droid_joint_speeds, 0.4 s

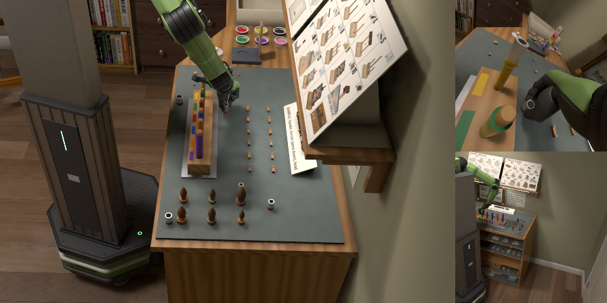R joints -50 46 80 5 51, 147 -467 860, 0 0 -100, 100 -10 0, 18, tips 15 30 125, 24 63 126, 6 63 126, -10 40 66. Torso joints 931. Base. Camera -1166 -861 1972, 69 20 -70, 31 -95 4

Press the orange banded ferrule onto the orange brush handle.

[0.00, 0.00, 0.00, 0.00, 0.00, 1.00, 0.002, 0.028, -0.006, -0.002, -0.023, -0.002, 0.000, -0.023, -0.004, -0.003, 0.000, -0.007, 0.000, 0.000, 0.000, 0.000]
